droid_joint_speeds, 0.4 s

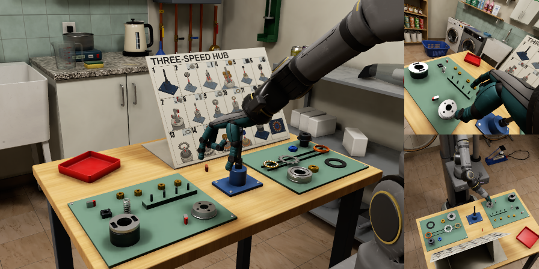R joints 28 -4 17 128 56 40 -57, 430 51 109, -9 36 -93, 97 24 0, 39, tips 13 4 105, 13 74 105, 5 37 62. Torso joints 530. Base. Camera -116 465 422, 77 -54 -36, -56 -83 3

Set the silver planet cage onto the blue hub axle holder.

[-0.05, 0.39, 0.03, 0.14, 0.56, -0.22, -0.70, 0.52, 0.000, 0.000, 0.000, 0.000, 0.000, 0.000, 0.000, 0.000, 0.000, 0.000, 0.000, 0.000, 0.000]
